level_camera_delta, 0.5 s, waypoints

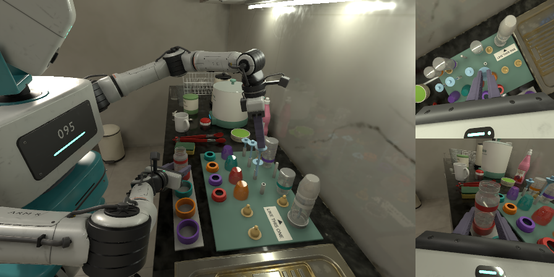R -93 532 669, 31 37 87, 94 1 -34, 54. L 187 360 587, 25 97 -6, -21 0 -98, 12. Base. Camera 589, 1 51 86, 100 -3 0

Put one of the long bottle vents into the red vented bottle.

R500501500500500500490 L333451549500570501496 B500500500
